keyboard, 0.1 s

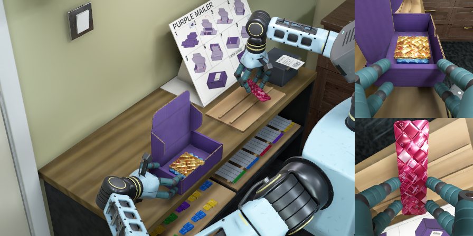R 249 983 1475, 0 100 2, -91 1 -42, 31, tips 18 -24 131, 19 23 131, -19 23 131, -19 -24 131. L -28 1028 1081, 56 43 71, 79 0 -62, 60, tips 19 38 131, 19 -38 131, -19 -38 131, -19 38 131. Base. Camera 1879, 0 61 80, 100 -1 0

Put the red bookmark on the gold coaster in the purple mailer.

R> a7 r2 s23 e6 x15 L> z7
